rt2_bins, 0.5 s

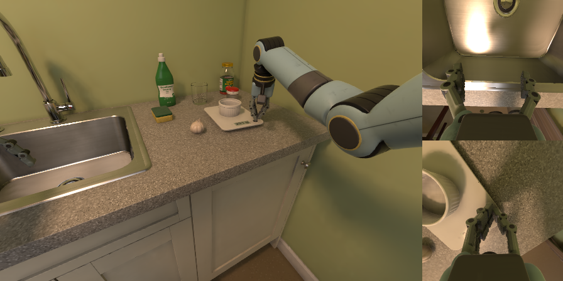R 598 -477 941, 19 -17 -97, -65 -76 0, 0. L 614 241 950, 0 0 -100, 0 -100 0, 104. Camera 151 -42 1208, 75 -40 -53, -47 -88 0

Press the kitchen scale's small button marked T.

0 128 128 154 128 128 128 255 128 128 128 128 128 128 0
